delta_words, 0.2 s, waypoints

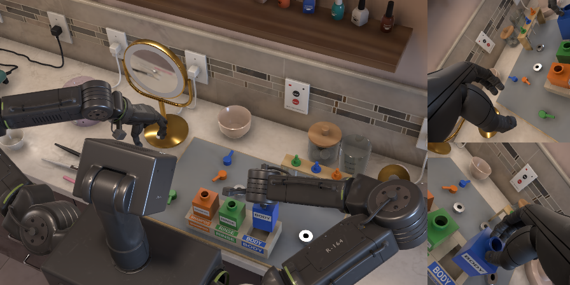R 50 1155 840, 0 100 0, 23 0 97, 19, tips 13 23 104, 20 54 106, 5 55 105, -9 35 47, -18 35 43. L -218 1062 961, 0 100 0, -84 0 -54, 44, tips 13 -11 105, 20 -67 106, 5 -67 105, -8 -34 56, -18 -33 49. Base. Camera 2192, -5 75 66, 100 6 0

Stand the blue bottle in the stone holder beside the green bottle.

R left 12 down 9 near 10 cw 7 close 15t502515495i499490497m500494497r500500500l500500500 L right 0 open 1t500501500i500500500m500500500r500500500l500500500 B500500500
